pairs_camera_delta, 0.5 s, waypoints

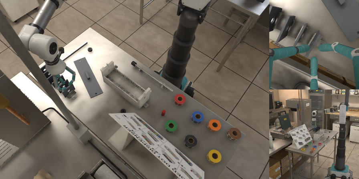R -340 -23 1035, -2 48 88, 76 57 -30, 22, tips 0 -17 199, 15 8 199, -15 9 200. Base. Camera 998, 1 -48 -88

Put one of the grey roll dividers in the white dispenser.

position x=-2 y=+20 z=+35 rotation rx=-0.3 ry=+0.4 rz=+0.4 grip=+1 thumb thumb_x=+0 thumb_y=+0 thumb_z=+0 index index_x=+0 index_y=+1 index_z=+1 middle middle_x=+0 middle_y=+0 middle_z=+0 | base forward=+0 left=+0 turn_left=+0.0
